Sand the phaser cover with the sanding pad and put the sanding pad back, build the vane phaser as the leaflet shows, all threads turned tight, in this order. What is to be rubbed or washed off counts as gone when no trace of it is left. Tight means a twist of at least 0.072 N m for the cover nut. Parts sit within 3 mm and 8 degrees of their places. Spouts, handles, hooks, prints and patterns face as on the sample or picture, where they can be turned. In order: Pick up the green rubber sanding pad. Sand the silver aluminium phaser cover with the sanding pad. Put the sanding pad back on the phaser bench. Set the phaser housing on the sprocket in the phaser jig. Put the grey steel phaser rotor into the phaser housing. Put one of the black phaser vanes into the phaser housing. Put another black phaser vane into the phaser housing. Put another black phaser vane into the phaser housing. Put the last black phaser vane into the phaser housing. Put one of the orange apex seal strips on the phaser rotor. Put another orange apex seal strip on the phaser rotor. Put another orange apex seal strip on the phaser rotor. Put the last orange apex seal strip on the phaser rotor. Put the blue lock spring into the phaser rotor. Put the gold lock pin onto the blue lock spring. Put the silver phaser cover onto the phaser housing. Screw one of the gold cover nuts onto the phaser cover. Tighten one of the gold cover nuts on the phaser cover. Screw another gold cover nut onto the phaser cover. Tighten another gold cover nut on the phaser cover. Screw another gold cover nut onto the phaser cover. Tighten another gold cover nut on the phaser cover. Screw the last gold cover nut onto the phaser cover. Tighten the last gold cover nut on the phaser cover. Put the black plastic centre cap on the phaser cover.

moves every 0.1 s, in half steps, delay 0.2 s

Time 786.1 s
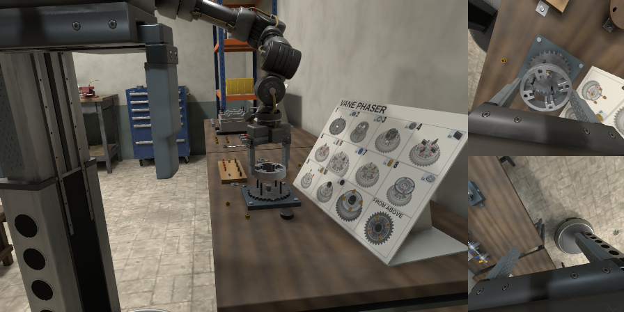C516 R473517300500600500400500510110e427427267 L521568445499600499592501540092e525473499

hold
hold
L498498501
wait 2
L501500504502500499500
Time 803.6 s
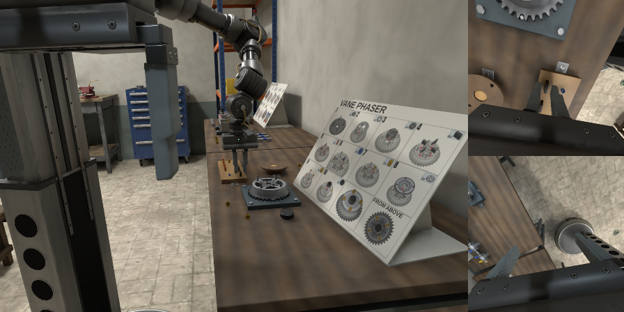C516 R473517300500600500400500510110e427427267 L502582485500600500401500489019e514473532

L500500500
hold
hold
hold
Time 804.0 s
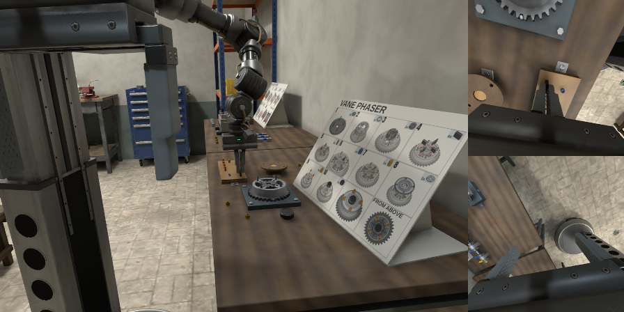C516 R473517300500600500400500510110e427427267 L502582485500600500401500489004e514473533

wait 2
L500490500
L499476498
L504456492
L511442482
L526438457
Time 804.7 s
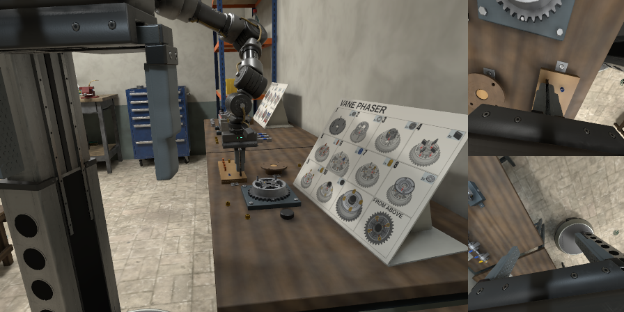C516 R473517300500600500400500510110e427427267 L502579484500600500401500489004e514472533

L541448433
L554466412e548474412
L559484406e541486404
L556496409500502500500e532494407
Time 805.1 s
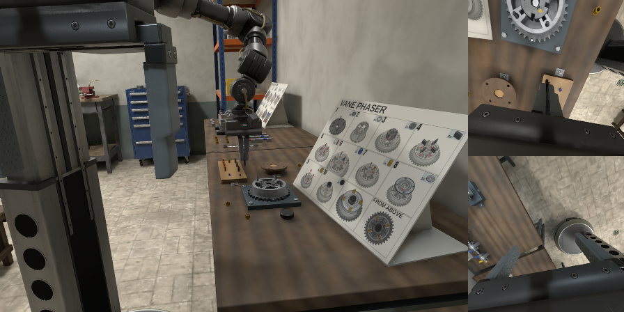C516 R472517300500600500400500510110e427427267 L506568477500600500401500489004e520465527

L549502420
L537512441
L523524463
L511530482
